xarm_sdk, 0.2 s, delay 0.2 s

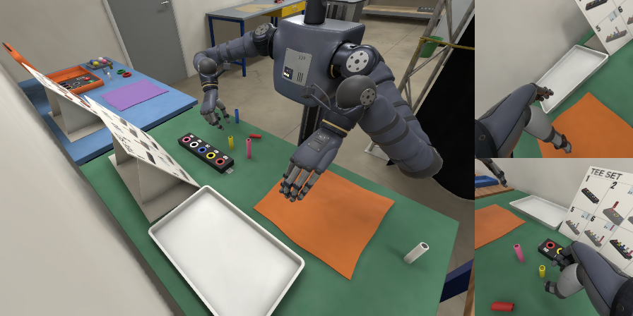R 435 -59 924, -26 40 -88, 90 44 -6, 18, tips 15 23 124, 16 68 125, 6 44 73, -10 40 66, -21 39 59. L 474 350 987, 0 0 -100, -100 0 0, 96, tips 15 12 123, 21 -106 124, 4 -106 125, -13 -107 122, -28 -104 102. Base. Camera 794 553 1401, -40 -61 -68, -80 60 -6
right.set_servo_cartesian([434.6, -58.5, 923.8, -176.0, -28.4, 114.2])
right.set_gripper_position(158)
right.move_thumb(15.4, 23.1, 124.0)
right.move_index(15.8, 68.3, 124.9)
right.move_middle(6.3, 43.7, 73.3)
right.move_ring(-10.1, 40.1, 65.6)
right.move_little(-21.1, 39.0, 59.3)
left.set_servo_cartesian([474.0, 349.9, 987.1, 179.9, -0.1, -90.0])
left.set_gripper_position(850)
left.move_thumb(15.0, 12.0, 123.1)
left.move_index(21.1, -105.7, 124.2)
left.move_middle(4.0, -106.2, 125.3)
left.move_ring(-12.6, -106.9, 121.5)
left.move_little(-28.2, -104.4, 102.2)
base.move(0.0, 0.0, 0.0)

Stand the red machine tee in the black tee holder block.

right.set_servo_cartesian([358.2, -36.5, 907.6, -178.1, -40.6, 125.0])
right.set_gripper_position(194)
right.move_thumb(14.9, 20.7, 124.6)
right.move_index(15.5, 71.3, 125.2)
right.move_middle(6.2, 43.8, 74.4)
right.move_ring(-10.6, 40.1, 65.8)
right.move_little(-20.9, 38.8, 60.1)
left.set_servo_cartesian([474.0, 349.9, 987.2, 180.0, 0.0, -90.0])
